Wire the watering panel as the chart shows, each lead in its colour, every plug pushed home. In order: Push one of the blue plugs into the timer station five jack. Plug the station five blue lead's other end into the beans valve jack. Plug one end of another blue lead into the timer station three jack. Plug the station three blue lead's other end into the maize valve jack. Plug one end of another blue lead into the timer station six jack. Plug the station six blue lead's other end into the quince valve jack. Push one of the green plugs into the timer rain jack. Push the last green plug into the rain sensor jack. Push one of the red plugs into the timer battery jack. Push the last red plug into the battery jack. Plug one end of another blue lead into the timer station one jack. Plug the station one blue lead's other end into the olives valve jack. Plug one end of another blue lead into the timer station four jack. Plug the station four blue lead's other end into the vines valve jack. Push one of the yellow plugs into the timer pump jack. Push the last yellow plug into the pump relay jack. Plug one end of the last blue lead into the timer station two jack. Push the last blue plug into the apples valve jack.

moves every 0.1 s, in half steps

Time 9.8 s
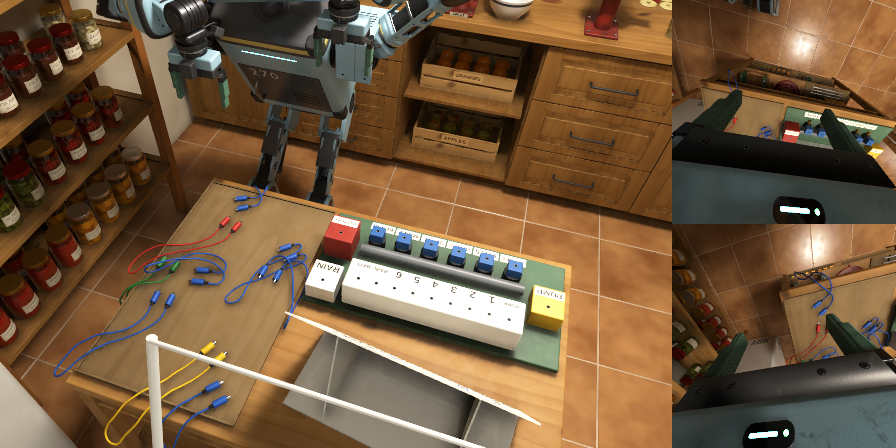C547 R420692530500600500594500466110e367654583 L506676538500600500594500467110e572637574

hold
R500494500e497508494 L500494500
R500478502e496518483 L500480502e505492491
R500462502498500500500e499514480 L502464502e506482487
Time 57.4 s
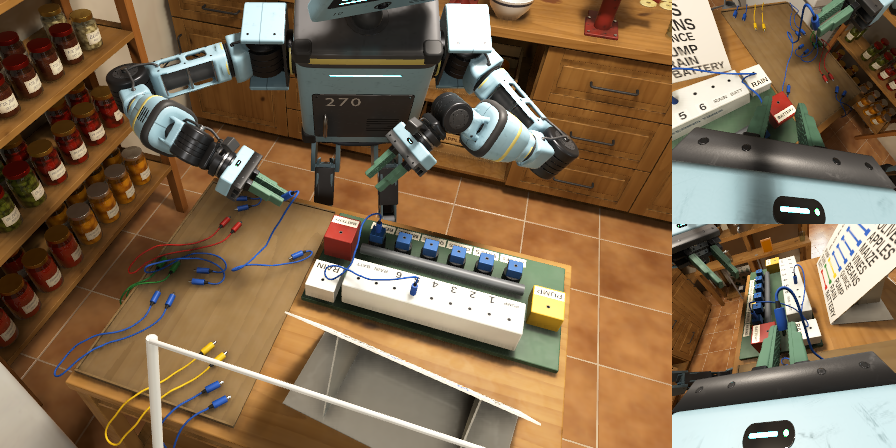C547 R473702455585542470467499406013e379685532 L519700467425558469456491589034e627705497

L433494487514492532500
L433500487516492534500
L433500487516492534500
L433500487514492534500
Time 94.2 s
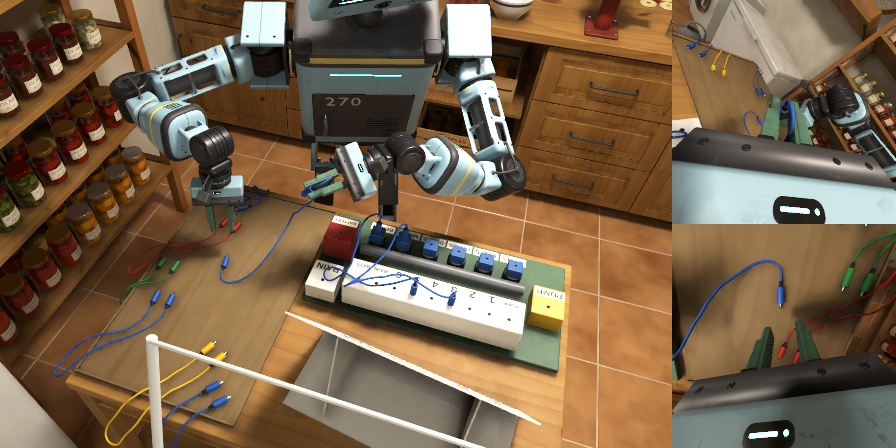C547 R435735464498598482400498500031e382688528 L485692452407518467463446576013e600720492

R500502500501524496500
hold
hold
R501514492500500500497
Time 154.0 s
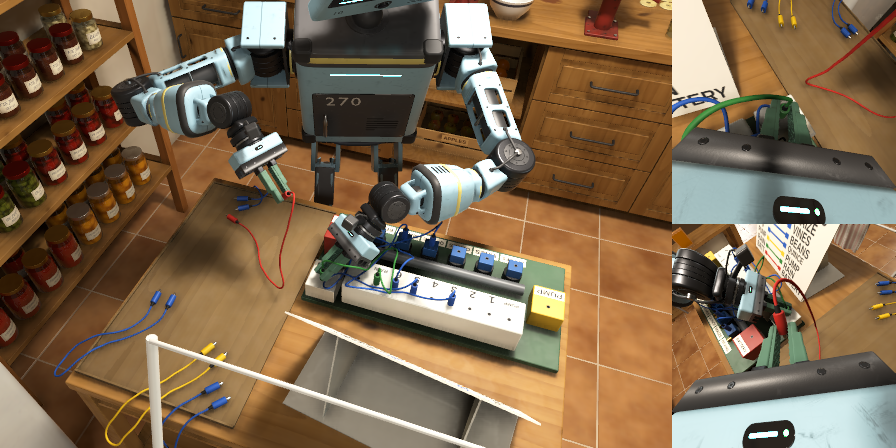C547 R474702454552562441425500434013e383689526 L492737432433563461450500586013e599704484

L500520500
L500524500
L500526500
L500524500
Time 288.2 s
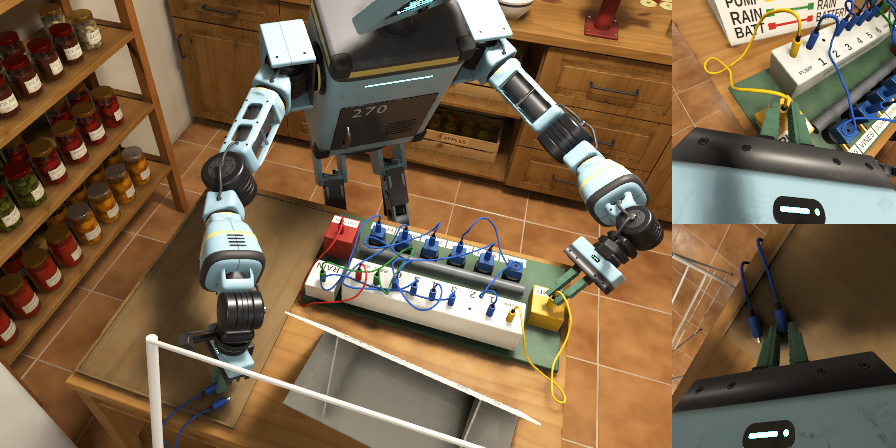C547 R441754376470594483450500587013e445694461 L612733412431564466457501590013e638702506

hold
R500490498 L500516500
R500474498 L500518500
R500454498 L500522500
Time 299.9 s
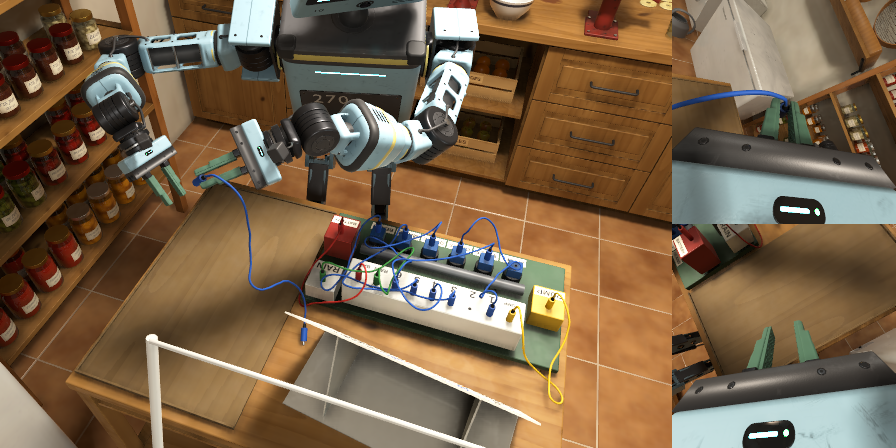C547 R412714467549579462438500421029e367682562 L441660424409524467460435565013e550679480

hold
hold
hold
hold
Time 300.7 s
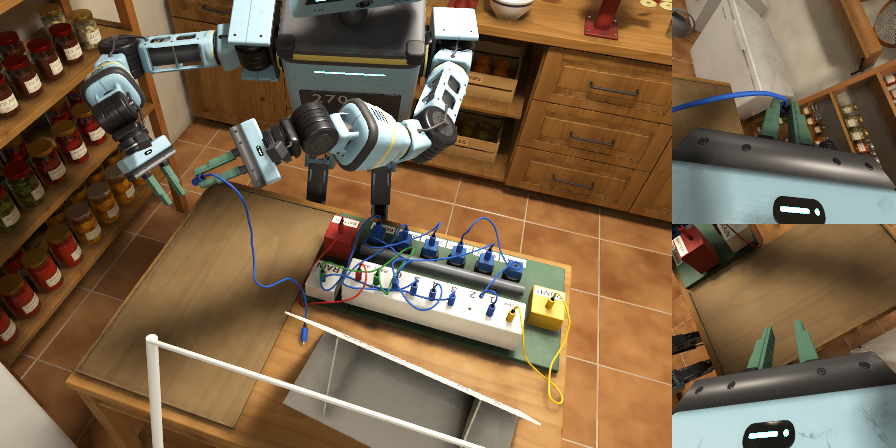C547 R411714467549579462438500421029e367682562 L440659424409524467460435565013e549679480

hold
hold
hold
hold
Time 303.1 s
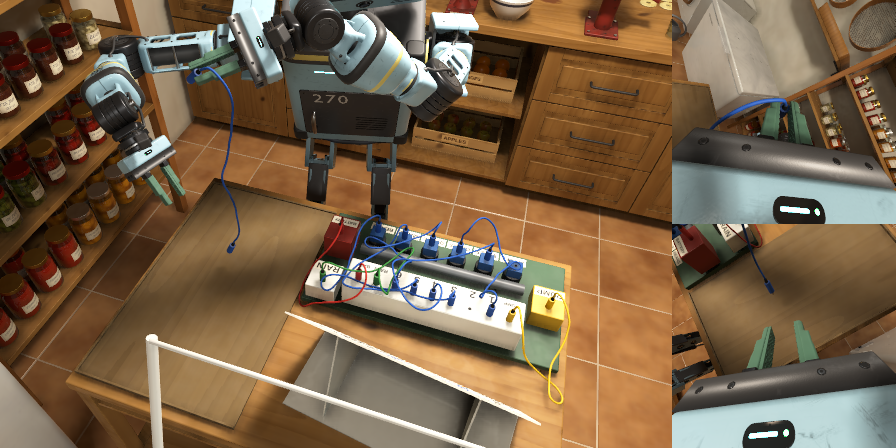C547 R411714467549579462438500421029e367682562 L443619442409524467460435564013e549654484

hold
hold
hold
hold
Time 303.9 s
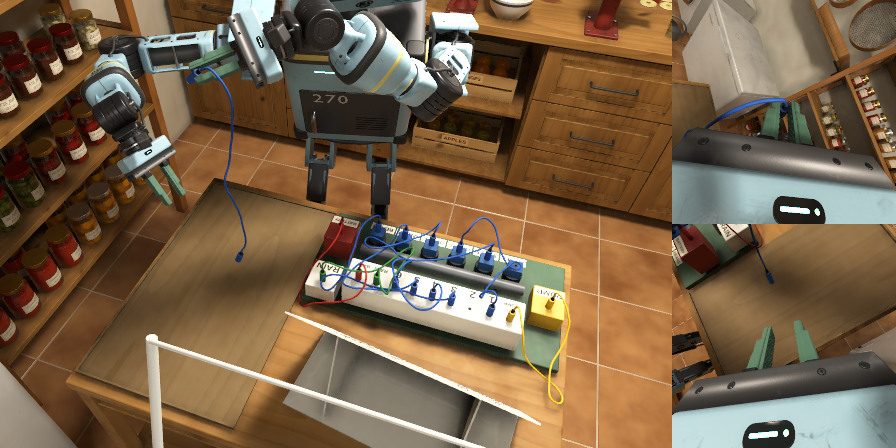C547 R411714467549579462438500421029e367682562 L443620442409524467460435564013e549654484

hold
hold
hold
hold
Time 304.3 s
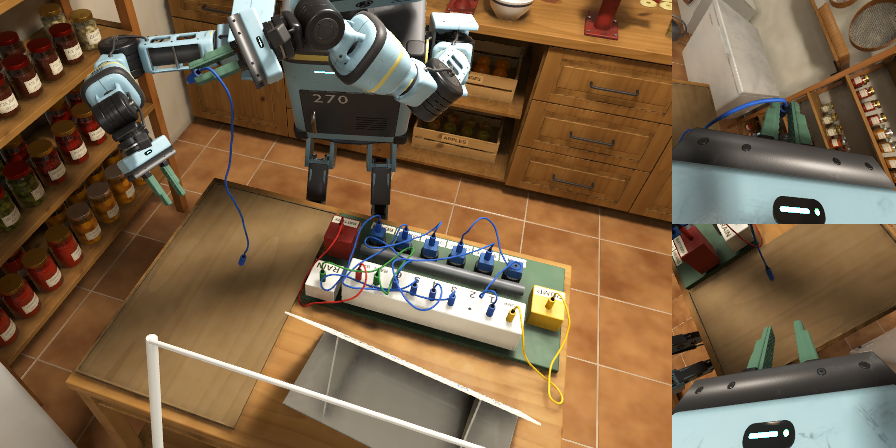C547 R411714467549579462438500421029e367682562 L443620442409524467460435564013e549654484

hold
hold
hold
hold
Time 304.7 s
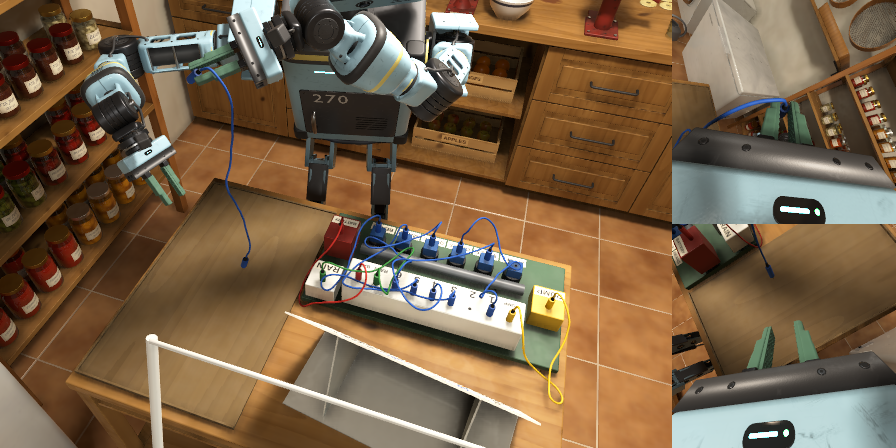C547 R411714467549579462438500421029e367682562 L443620442409524467460435564013e549654484

hold
hold
hold
hold
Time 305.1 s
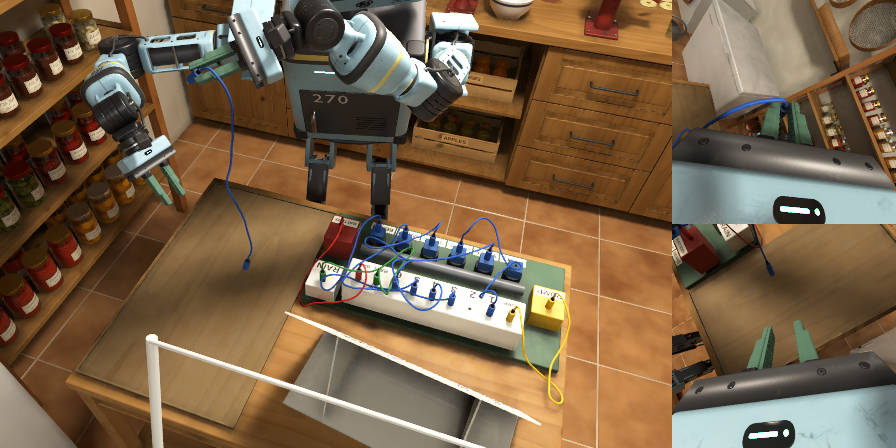C547 R411714467549579462438500421029e367682562 L443620442409524467460435564013e549654484

hold
hold
hold
hold
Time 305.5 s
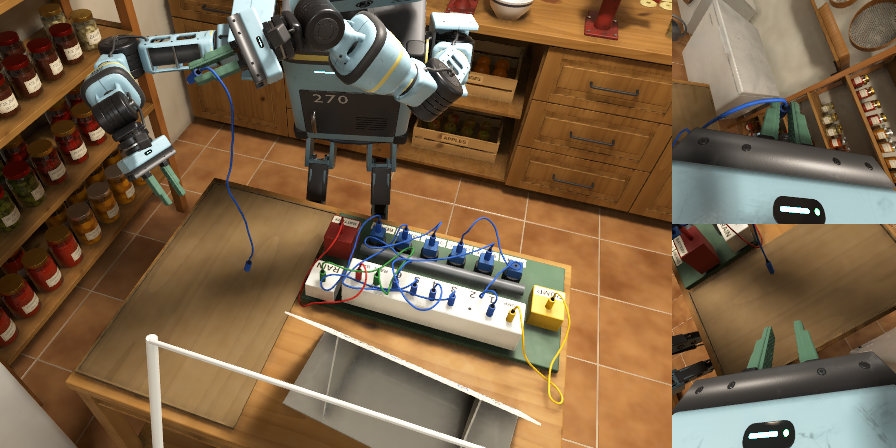C547 R411714467549579462438500421029e367682562 L443620442409524467460435564013e549654484

hold
hold
hold
hold
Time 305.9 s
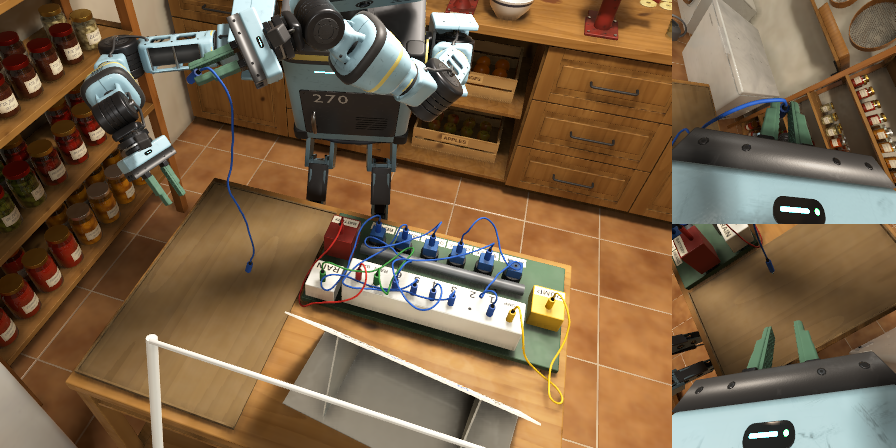C547 R411714467549579462438500421029e367682562 L443620442409524467460435564013e549654484

hold
hold
hold
hold
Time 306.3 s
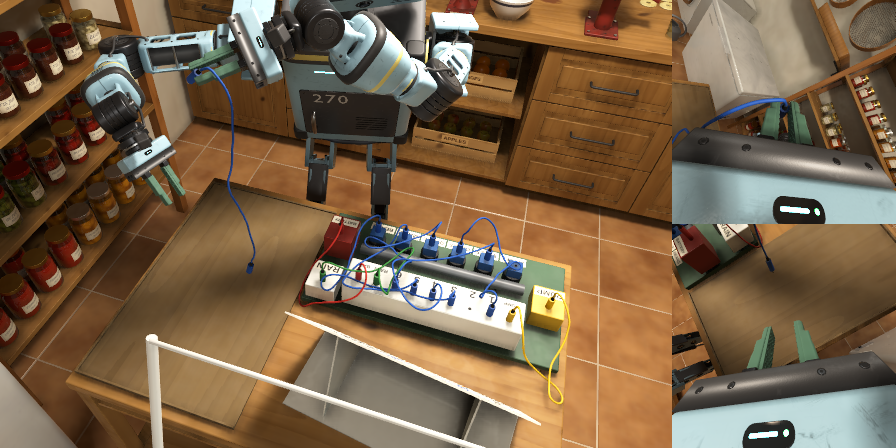C547 R411714467549579462438500421029e367682562 L443620442409524467460435564013e549654484

hold
hold
hold
hold
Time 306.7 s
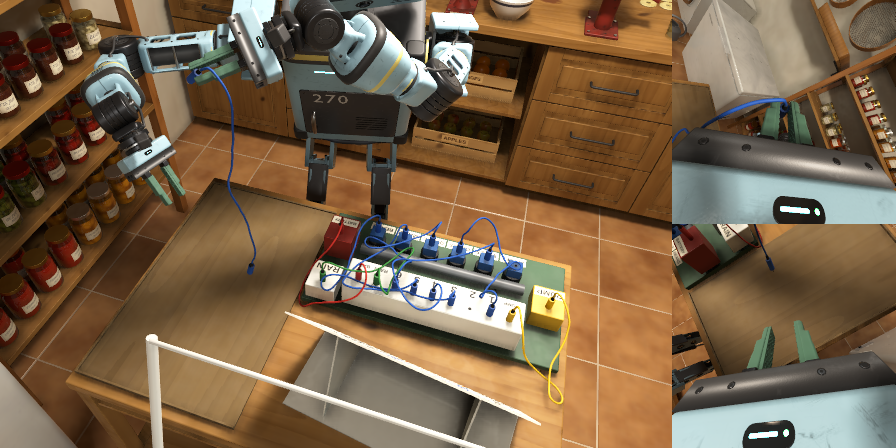C547 R411714467549579462438500421029e367682562 L443620442409524467460435564013e549654484

hold
hold
hold
hold
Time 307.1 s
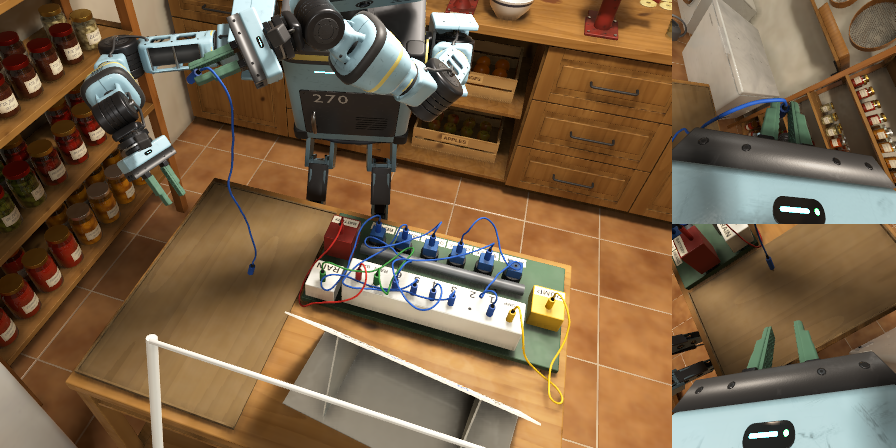C547 R411714467549579462438500421029e367682562 L443620442409524467460435564013e549654484

hold
hold
hold
hold
hold
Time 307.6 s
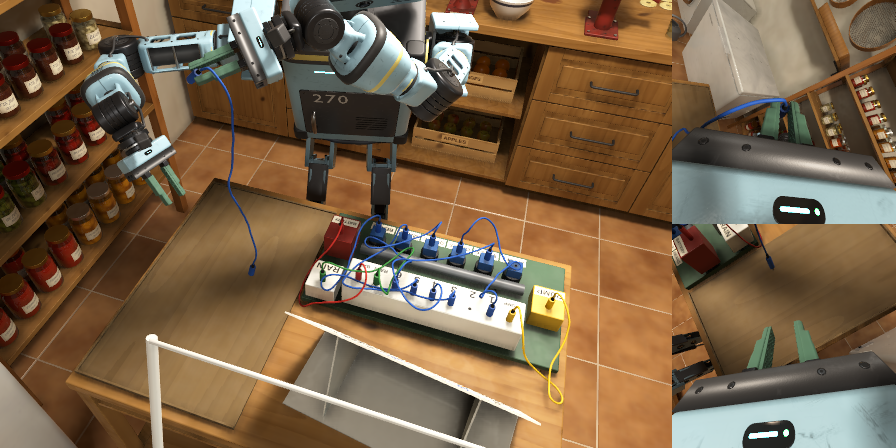C547 R411714467549579462438500421029e367682562 L443620442409524467460435564013e549654484

hold
hold
hold
hold
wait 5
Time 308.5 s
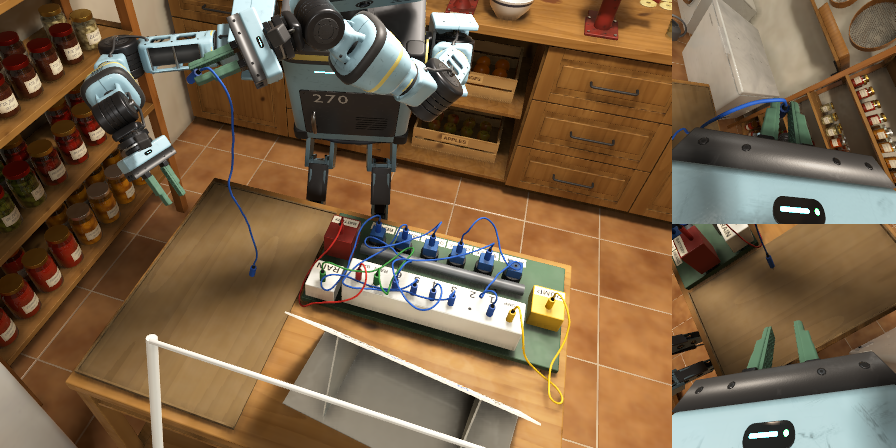C547 R411714467549579462438500421029e367682562 L443620442409524467460435564013e549654484

L504508501
L510518499
L521530497
L529542496
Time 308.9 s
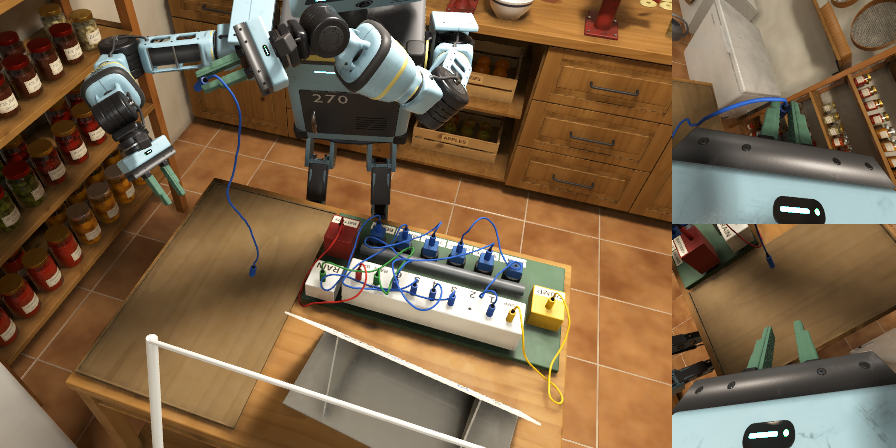C547 R411714467549579462438500421029e367682562 L446624442409524467460435564013e552657482

L537552495
L543556495
L551560494
L557562495
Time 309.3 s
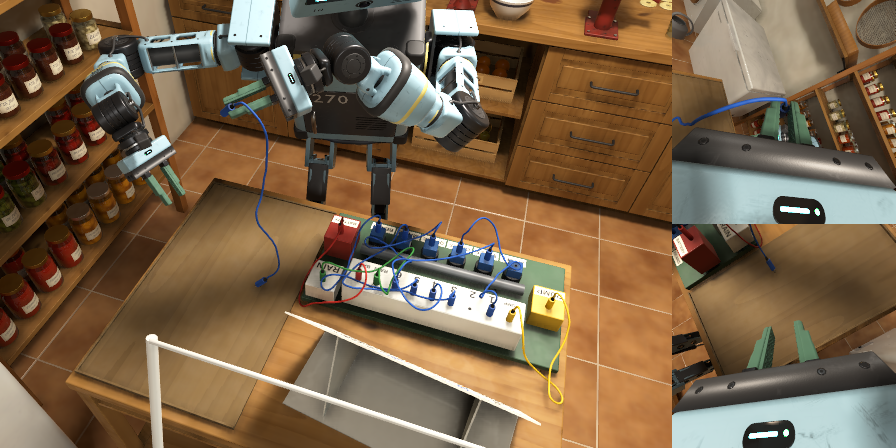C547 R411714467549579462438500421029e367682562 L456637441409524467460435564013e563668477

L559564495
L559564495
L559564495
L563566496
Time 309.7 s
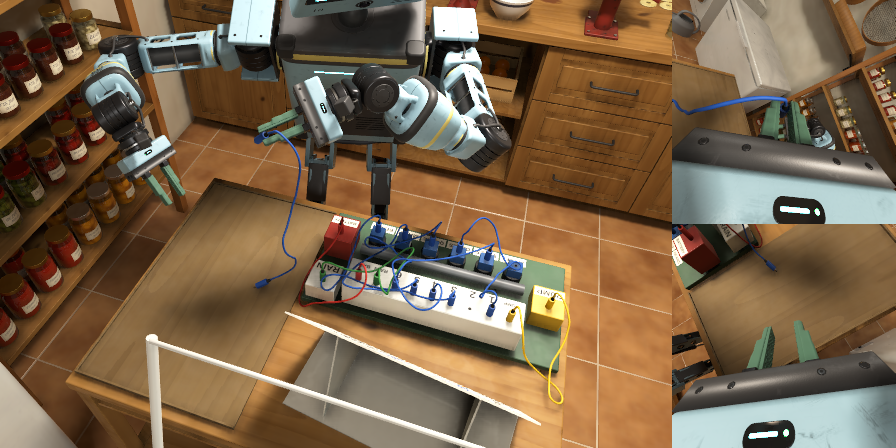C547 R411714467549579462438500421029e367682562 L467649440409524467460435564013e578681476

L567566496
L569566499500500500500
L567566498
L567568498
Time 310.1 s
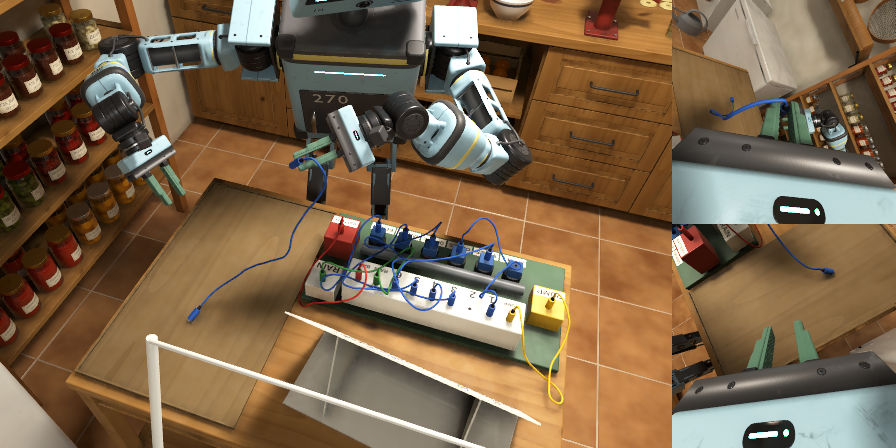C547 R411714467549579462438500421029e367682562 L484666440409524467460435564013e593693479

L567566498
L561560498
L547546498
L530530500
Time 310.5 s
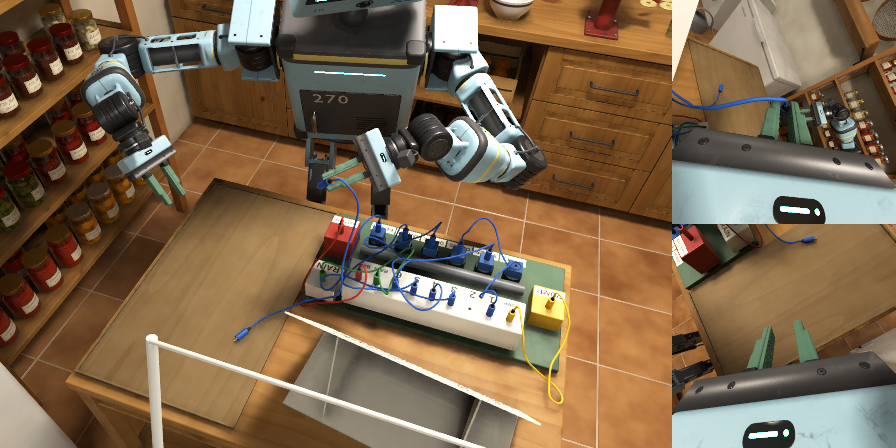C547 R412714467549579462438500421029e367682562 L496677440409524467460435564013e605702486

L514516500
hold
hold
hold
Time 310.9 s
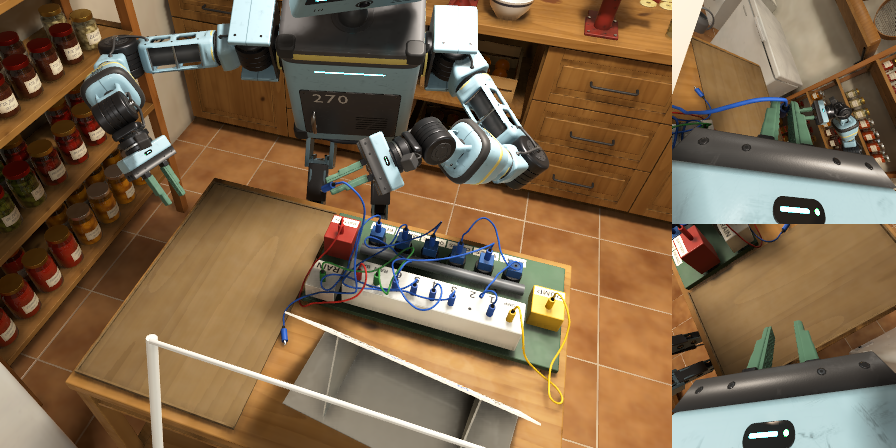C547 R411714467549579462438500421029e366682562 L497678440409524468460435564013e607704487

hold
hold
hold
hold
R512504487498500502500
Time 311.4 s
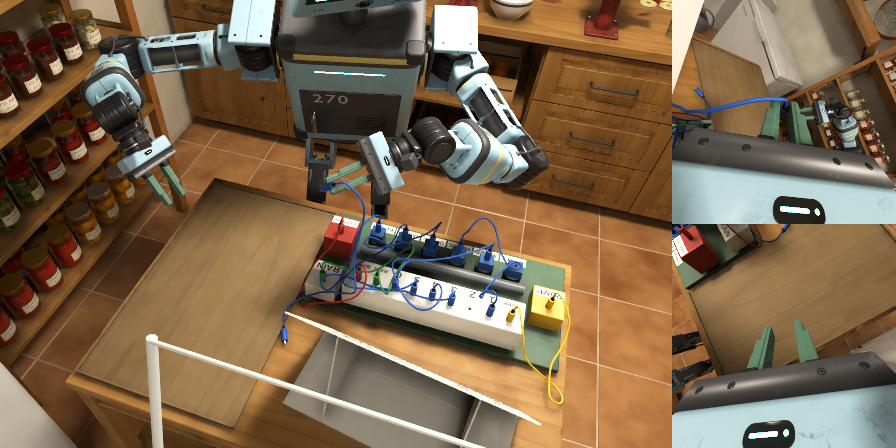C547 R412714467548579462438500421029e367682562 L496678440409524467460435564013e607704487

R526510471497498506500
R545520449495496511500
R557526431490494515500
R568530422490494517500
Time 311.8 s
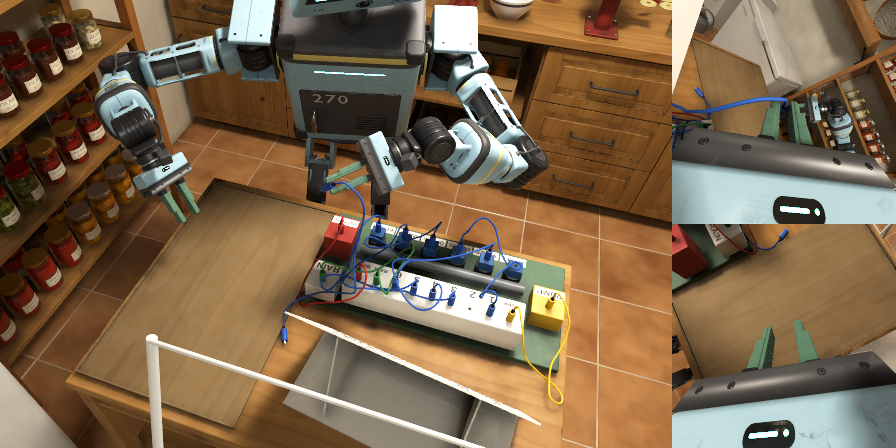C547 R422719455543581459441490419029e369687550 L496678440409524467460435564013e607703487

R571532420490494519500
R571532418488494519500
R571530418488494519500
R571528416490494519500
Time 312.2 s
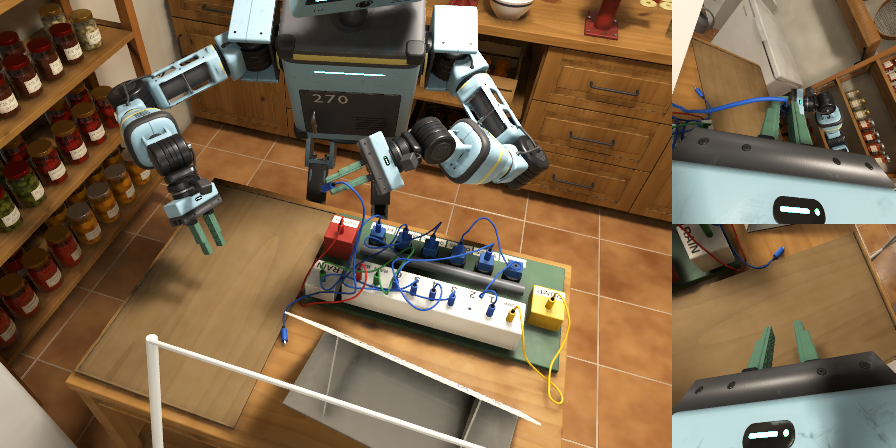C547 R437726438534583455448476418029e379694530 L496678440409524467460435564013e607703487

R571528416490494519500e564512411
R573526417490494519500e569506416
R573526417489494521500
R573524417491494521500
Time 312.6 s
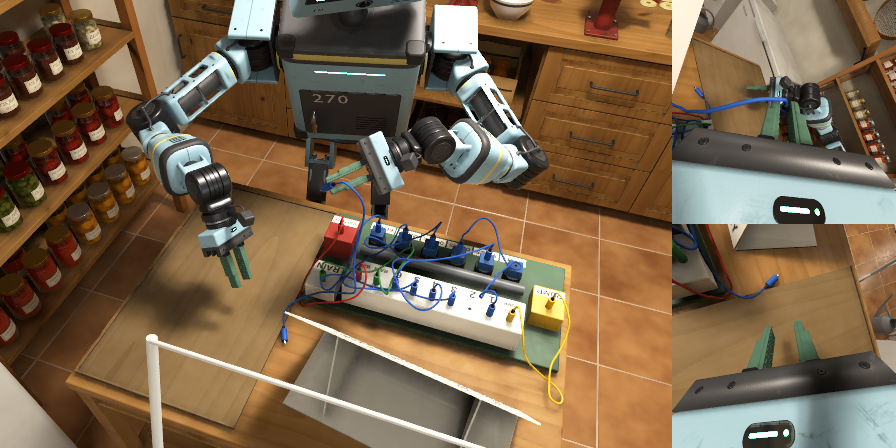C547 R453731420524584451457464418029e394696511 L496678440409524467460435564013e607703487

R573524415491494521500
R571524414492494519500
R569522418492494519500
R559518431492494517500
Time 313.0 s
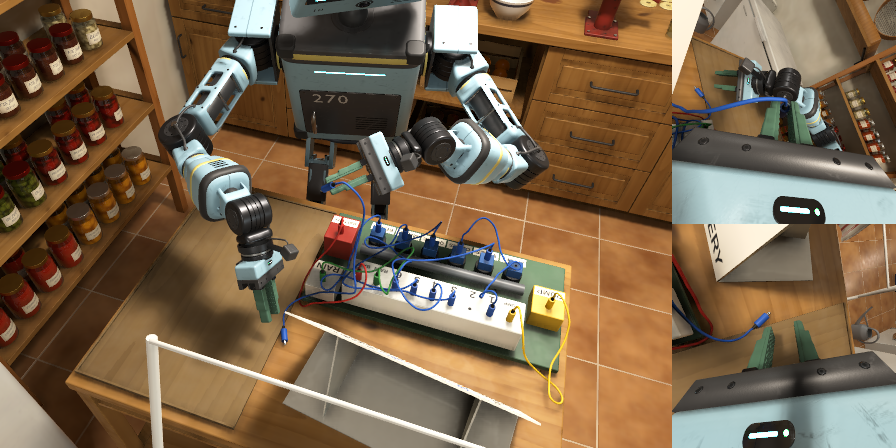C547 R469736402515584447467454418029e416696497 L496678440409524467460435564013e607703487

R545514449494496513500
R522508471497498508500
R508502487497492508500
R498500498493462525500
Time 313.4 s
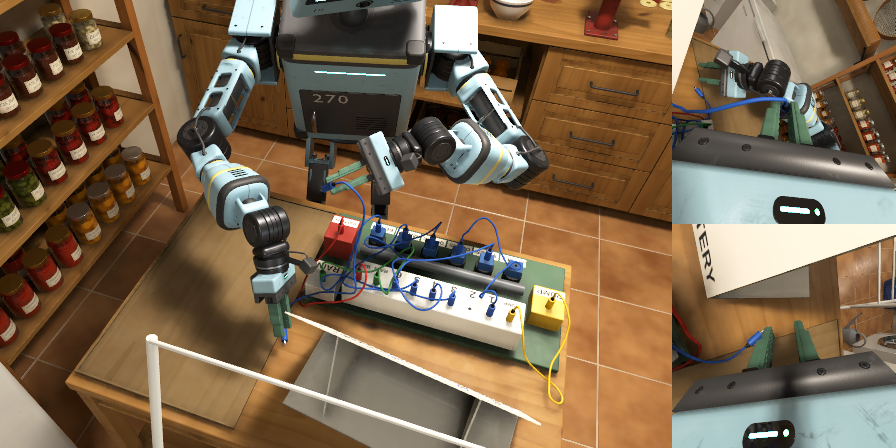C547 R473738396512583446477449417029e427694492 L496678440409524468460435564013e607703487

R500502500488430547500
R500500500487414557500
R500500500486410561500
R498500500486408561500
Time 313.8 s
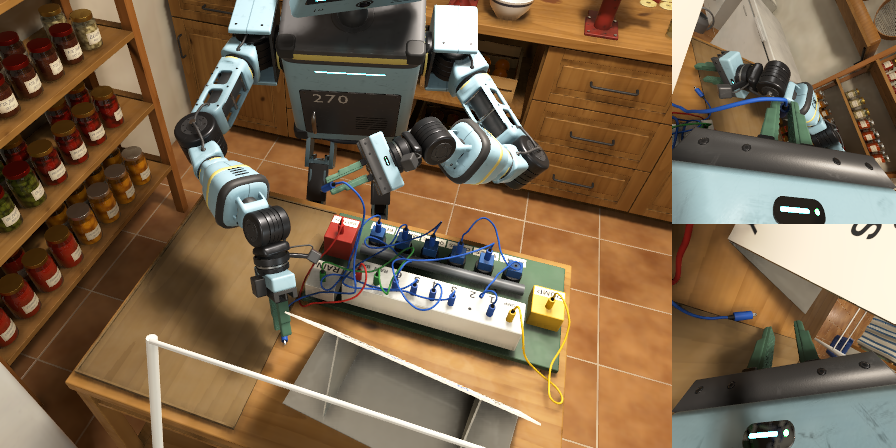C547 R473738396511583445551447432029e426691492 L497678440409524468460435564013e607703487

R500500500488410559500
R500500500488410561500
R502500500486408561500
R502500500486408561500
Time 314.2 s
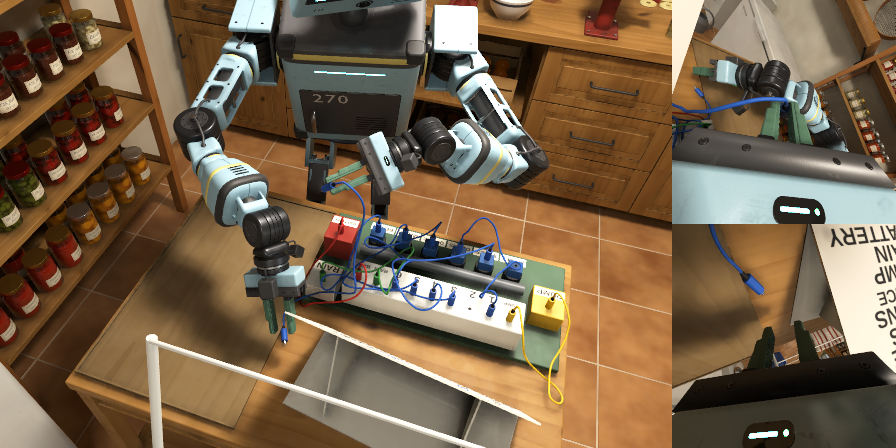C547 R473738396512583445597479489029e426688492 L497678440409524468460435564013e607704487

R500500502489416555500
R500500500491448535500
R498500500496482514500
hold
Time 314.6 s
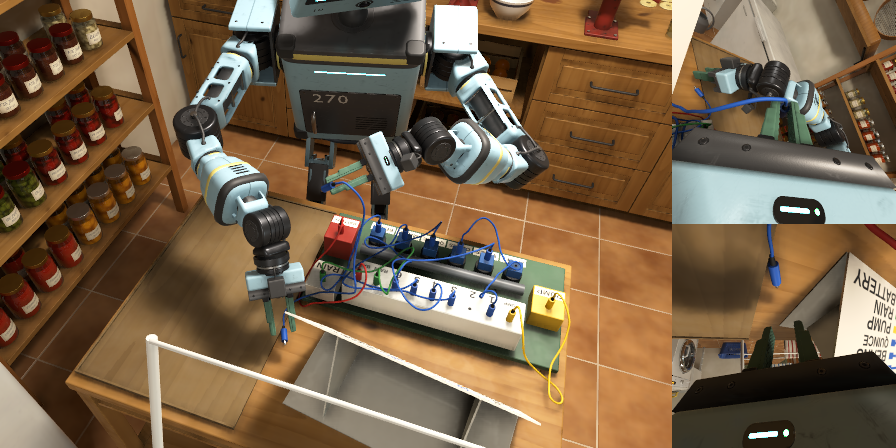C547 R473738396511583445598501521029e426686491 L496678440409524467460435564013e607703487

R500500500
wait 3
R502500500
hold
hold
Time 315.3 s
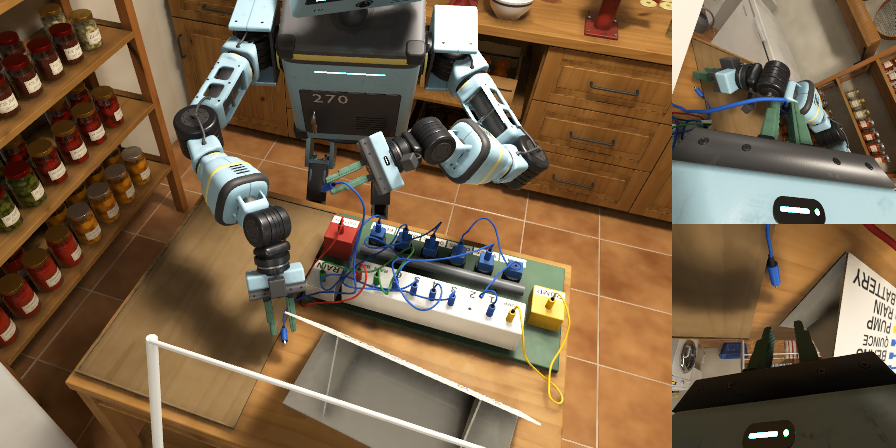C547 R473738396511583445598500521029e426686491 L496678440409524467460435564013e607703487

hold
R500508502500500500496
R501520506
R501536510498502498500
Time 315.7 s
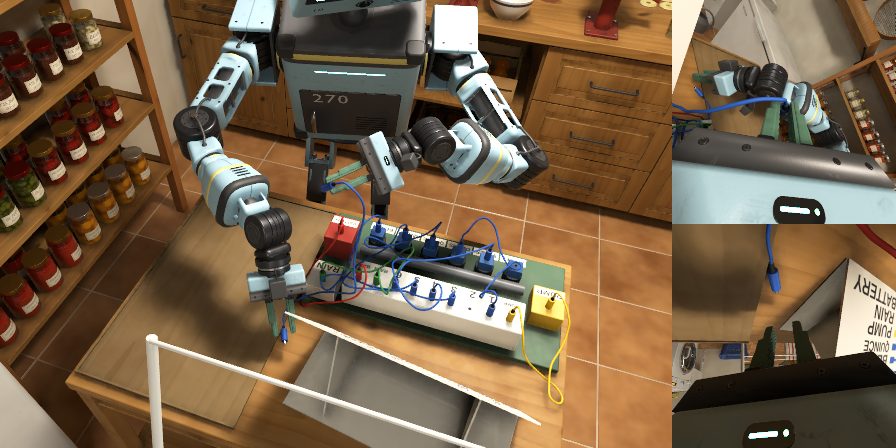C547 R474741397511583445598500521025e426687492 L497678440409524467460435564013e607703487

R500544514498504498500
R500542512498504500500
R501530508498504500500
R501514504
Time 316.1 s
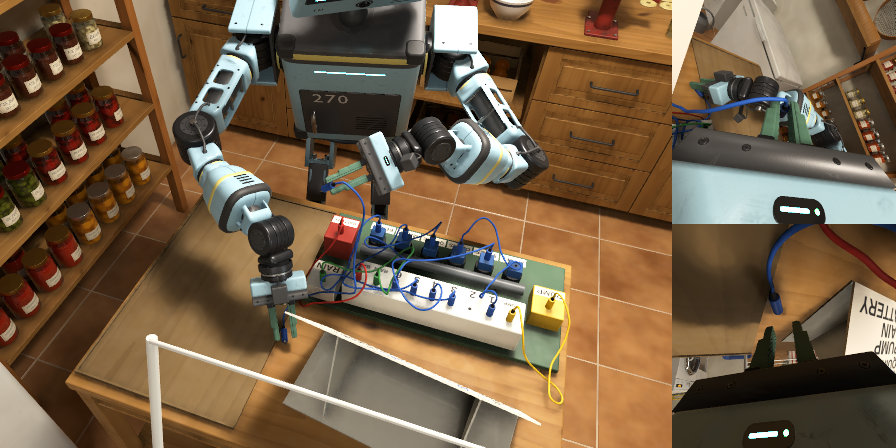C547 R474748400510582443598500517025e424691493 L496678440409524467460435564013e607703487

R500506502
hold
hold
R500506500
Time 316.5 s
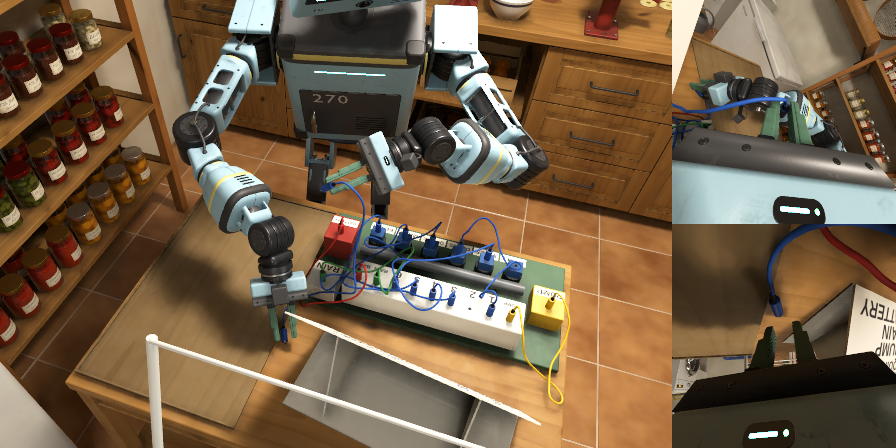C547 R474749400510582443598500517025e424691493 L496678440409524467460435564013e607703487

R500514500
R500524500500498500500
R500528500
R500524500
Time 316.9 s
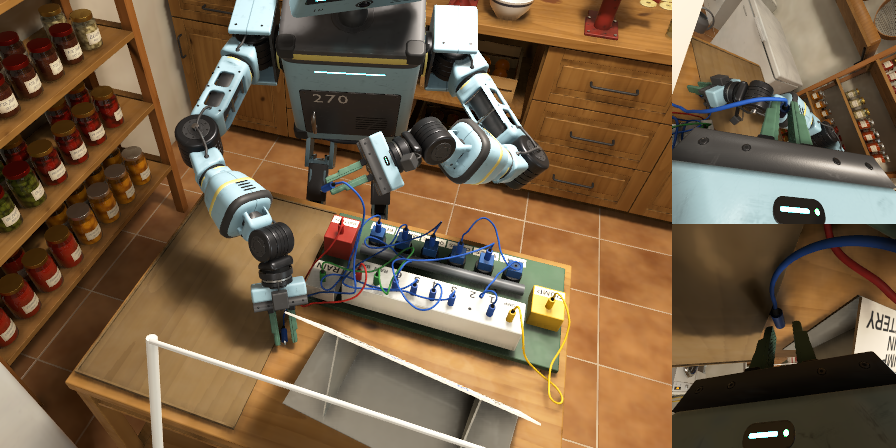C547 R474754400511582444598500518025e425694493 L496678440409524467460435564013e607703487

R500518500
R500510500
hold
hold
R500506500502500500475
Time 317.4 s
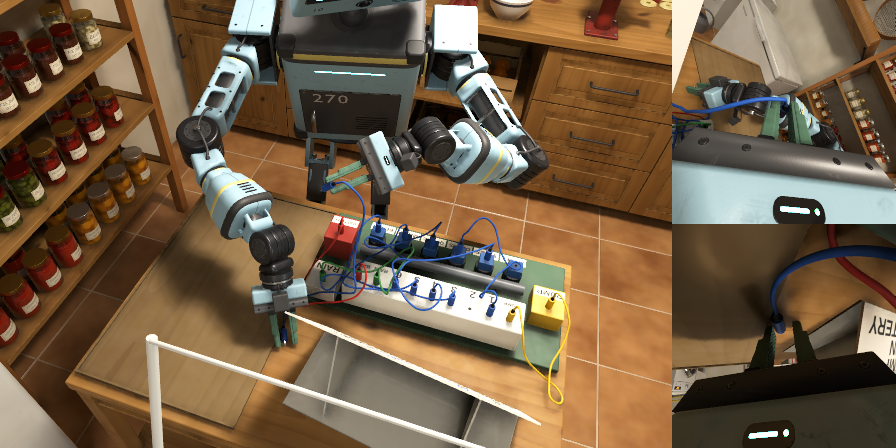C547 R474755400511581443598500518025e425695493 L496678440409524467460435564013e607703487

hold
hold
hold
hold
R502506500
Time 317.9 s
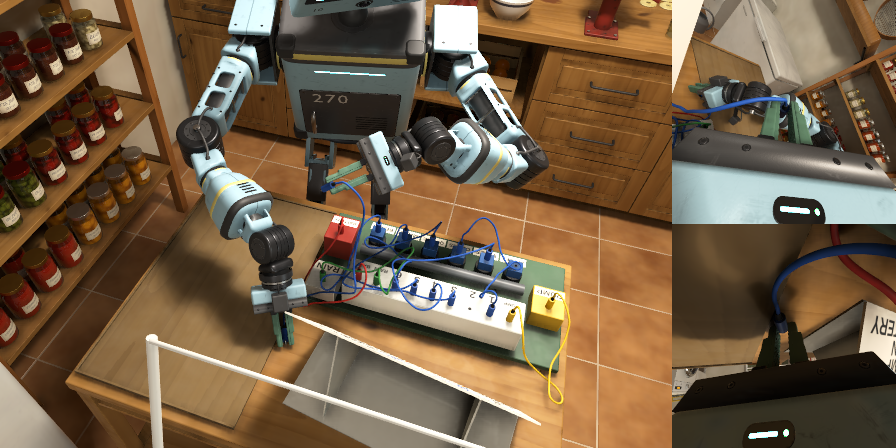C547 R473755400510582443598500518013e425695493 L496678440409524467460435564013e607704487

R500506500
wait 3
R500492500
R500476502
R498446500
